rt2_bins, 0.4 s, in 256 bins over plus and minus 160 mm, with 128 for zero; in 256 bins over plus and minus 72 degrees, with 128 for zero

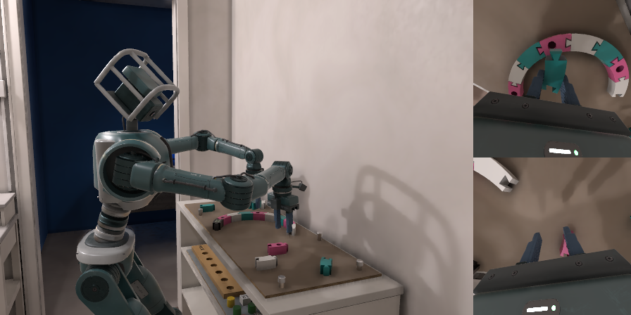R 549 -78 81, 7 4 -100, 50 -86 0, 44. L 496 206 88, 0 0 -100, 68 -73 0, 32. Base. Camera 192 -1317 512, 15 98 -14, 99 -15 0

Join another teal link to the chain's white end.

0 108 92 120 125 133 103 153 165 32 128 128 128 129 204 128 128 128
